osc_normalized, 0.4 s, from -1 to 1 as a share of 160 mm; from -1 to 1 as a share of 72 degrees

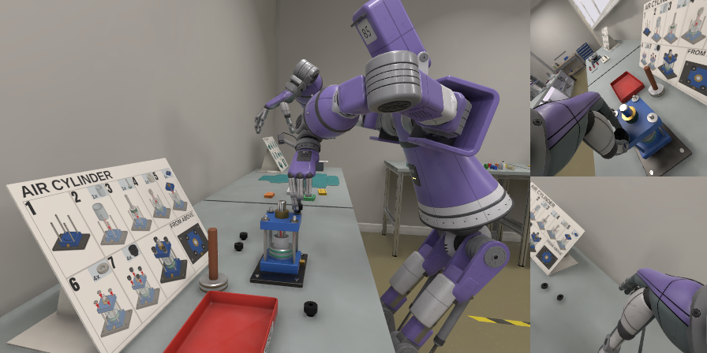R 496 -81 339, 0 0 -100, 100 0 0, 96, tips 15 -12 123, 21 106 124, 4 106 125, -13 107 122. L 442 258 159, 0 0 -100, -24 -97 0, 10, tips 16 -29 124, 15 -63 126, 6 -44 69, -10 -41 61. Base. Camera 505 1025 350, 2 -99 -16, -100 -2 0

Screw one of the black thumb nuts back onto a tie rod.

[0.000, 0.000, 0.000, 0.000, 0.000, 0.000, -1.00, 0.000, 0.000, 0.000, 0.000, 0.000, 0.000, 0.000, 0.000, 0.000, 0.000, 0.000, 0.000, -0.002, -0.005, -0.002, -0.005, 0.006, -0.585, 1.00, -0.007, 0.003, -0.003, 0.000, 0.000, 0.000, 0.001, -0.002, -0.028, 0.000, -0.006, -0.027, 0.000, 0.000, 0.000]
